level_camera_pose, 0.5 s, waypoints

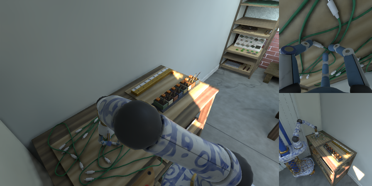R -174 659 443, -10 99 3, -95 -10 29, 38, tips 0 -47 147, 15 9 147, -15 9 147. Base. Camera 1537, -2 63 78, 100 3 0
R457665361490599503405490529038t500500500i500500500m500500500 B500500500

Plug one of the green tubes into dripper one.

R457666361490599503405490528038
